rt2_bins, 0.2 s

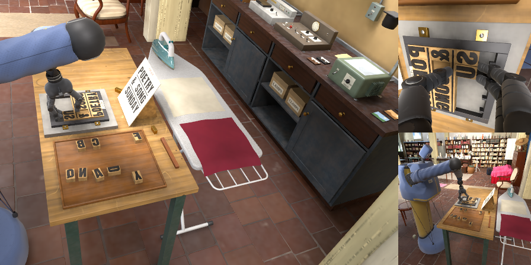R 566 100 917, 22 -1 -98, -98 -3 -21, 53, tips 0 -38 176, 15 37 178, -15 37 178. Base. Camera 506 -1172 1917, 40 65 -64, 91 -38 18

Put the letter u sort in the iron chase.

0 127 128 130 128 128 128 166 128 128 128 128 128 128 128 128 128 128 128 128
